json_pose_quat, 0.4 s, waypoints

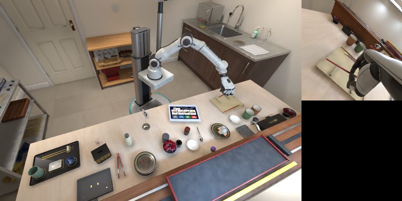R 703 360 64, 2 -5 -100, 98 -18 3, 0, tips 24 56 154, 26 77 156, 10 64 88, -14 61 80, -31 59 72. Base. Camera 964 -835 985, -53 45 -72, 65 76 0
{"arm": {"position": [0.703, 0.360, 0.064], "rotation": [0.023, 0.768, 0.640, -0.008], "gripper": 0.000, "thumb": [0.024, 0.056, 0.154], "index": [0.026, 0.077, 0.156], "middle": [0.010, 0.064, 0.088], "ring": [-0.014, 0.061, 0.080], "little": [-0.031, 0.059, 0.072]}, "base": [0.000, 0.000, 0.000]}

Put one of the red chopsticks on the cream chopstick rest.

{"arm": {"position": [0.730, 0.284, 0.126], "rotation": [0.045, 0.711, 0.701, -0.042], "thumb": [0.025, 0.060, 0.151], "index": [0.027, 0.073, 0.154], "ring": [-0.015, 0.060, 0.080], "little": [-0.030, 0.059, 0.072]}}
